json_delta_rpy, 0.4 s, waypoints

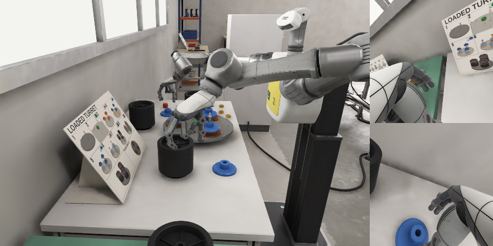R 664 -289 97, 0 -1 -100, 89 -46 0, 71, tips 12 7 134, 26 95 136, 7 95 135, -11 44 71. L 502 550 235, 0 0 -100, -84 -54 0, 71, tips 12 -8 134, 26 -94 135, 7 -94 136, -11 -44 71. Base. Camera 466 1233 568, 6 -92 -38, -100 -6 0

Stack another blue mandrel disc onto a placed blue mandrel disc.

{"right": {"position": {"x": 0.2, "y": -0.7, "z": -15.4}, "rotation": {"roll": 0.4, "pitch": 0.0, "yaw": 0.0}, "grip": 0.57, "thumb": {"thumb_x": 1.0, "thumb_y": 8.0, "thumb_z": 0.0}, "index": {"index_x": 0.0, "index_y": -7.0, "index_z": 0.0}, "middle": {"middle_x": 0.0, "middle_y": -7.0, "middle_z": 0.0}, "ring": {"ring_x": 0.0, "ring_y": -0.1, "ring_z": -0.6}}, "left": {"position": {"x": -0.1, "y": 0.0, "z": 0.1}, "thumb": {"thumb_x": -0.2, "thumb_y": -0.1, "thumb_z": -0.1}, "index": {"index_x": 0.0, "index_y": -0.2, "index_z": 0.0}, "middle": {"middle_x": 0.0, "middle_y": 0.0, "middle_z": -0.1}, "ring": {"ring_x": 0.0, "ring_y": -0.1, "ring_z": -0.6}}, "base": {"forward": 0.1, "left": 0.0, "turn_left": 0.0}}
